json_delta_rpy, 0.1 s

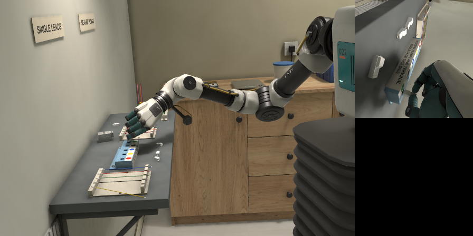R 595 -357 894, 83 -15 -53, 20 98 3, 0, tips 18 36 106, 19 56 108, 6 44 67, -10 42 59, -21 40 54. Base. Camera 599 781 1267, -14 -95 -28, -98 16 -7

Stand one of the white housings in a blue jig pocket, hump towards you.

{"arm": {"position": {"x": 0.1, "y": 0.0, "z": -1.1}}}
